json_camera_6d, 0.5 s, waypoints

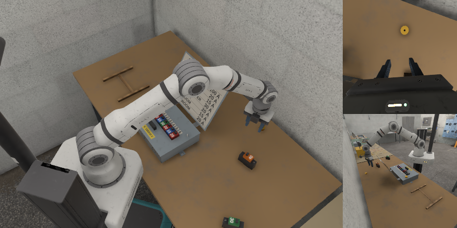R 366 54 1304, 1 62 79, 82 45 -36, 50. Base. Camera 2019, -2 -61 -79
{"arm": {"position": [0.366, 0.054, 1.304], "rotation": [0.576, -0.647, 0.499, 0.817, 0.448, -0.362], "gripper": 0.050}, "base": [0.000, 0.000, 0.000]}

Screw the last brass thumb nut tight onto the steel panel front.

{"arm": {"position": [0.433, 0.039, 1.362], "rotation": [0.281, -0.758, 0.588, 0.959, 0.209, -0.190], "gripper": 0.050}, "base": [0.000, 0.000, 0.000]}
